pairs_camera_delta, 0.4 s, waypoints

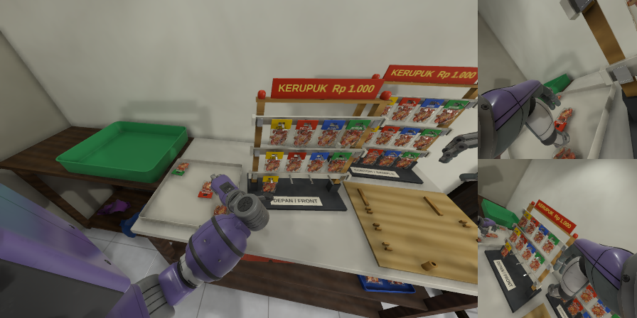R 462 16 335, -20 45 87, -44 -83 33, 30, tips 15 24 124, 21 69 125, 3 69 125, -12 70 121. L -63 119 592, -25 40 88, 55 81 -21, 56, tips 14 -11 124, 24 -82 125, 7 -82 125, -10 -40 66. Base. Head 29 40. Camera 1271, 0 -77 -64

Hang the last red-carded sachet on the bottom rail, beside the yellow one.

R: position x=+0 y=+1 z=+0 rotation rx=-0.2 ry=-0.3 rz=-0.4 thumb thumb_x=+0 thumb_y=-1 thumb_z=+0 index index_x=+0 index_y=+2 index_z=+0 middle middle_x=+0 middle_y=+0 middle_z=+0 ring ring_x=-1 ring_y=+0 ring_z=+1 | L: position x=-45 y=-7 z=+16 rotation rx=-2.4 ry=-4.4 rz=-31.1 grip=+1 thumb thumb_x=+0 thumb_y=+0 thumb_z=+0 index index_x=+0 index_y=+1 index_z=+0 middle middle_x=+0 middle_y=+0 middle_z=+0 ring ring_x=+0 ring_y=+0 ring_z=+0 | base forward=+0 left=+0 turn_left=+0.0 | head pan=+0.1 tilt=-0.1
